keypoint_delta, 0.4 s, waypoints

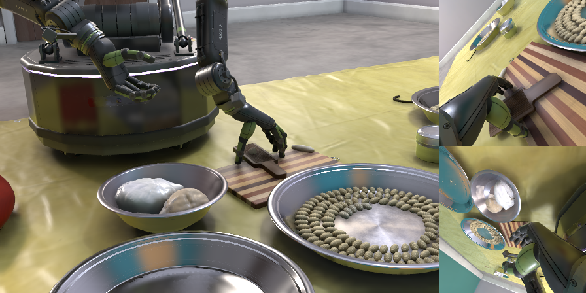R -151 234 1066, 95 3 -31, -3 100 0, 50, tips 15 14 124, 21 79 126, 4 79 125, -13 80 121, -28 82 110. L 83 462 1183, 1 100 0, -94 1 -33, 96, tips 15 9 124, 21 -101 125, 4 -108 124, -12 -98 122, -28 -99 105. Camera 490, -1 35 94, 100 3 0

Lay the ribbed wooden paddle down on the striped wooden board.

R500499499500496500500505502t500500500i500500500m499500500r500500500 L500496500526500509474500491t500480504i500512502m500511502r500500500l500500500
